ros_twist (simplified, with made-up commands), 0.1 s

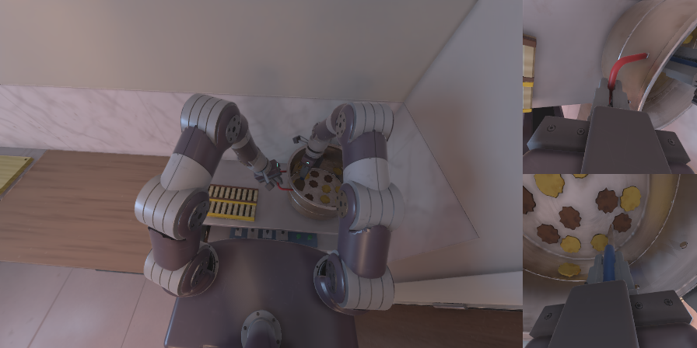R 486 -143 931, -12 11 -99, -86 49 16, 18. L 422 -30 947, 11 -49 -86, 16 -85 50, 9. Base. Camera 13 6 1617, 55 5 -84, 9 -100 0

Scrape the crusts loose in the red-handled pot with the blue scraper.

right_twist: {linear: {x: 0.000, y: 0.000, z: 0.000}, angular: {x: 0.00, y: 0.00, z: 0.00}}
right_gripper: {position: 0.000}
left_twist: {linear: {x: 0.000, y: 0.000, z: 0.000}, angular: {x: 0.00, y: 0.00, z: 0.00}}
left_gripper: {position: 0.000}
cmd_vel: {linear: {x: 0.000, y: 0.000}, angular: {z: 0.00}}
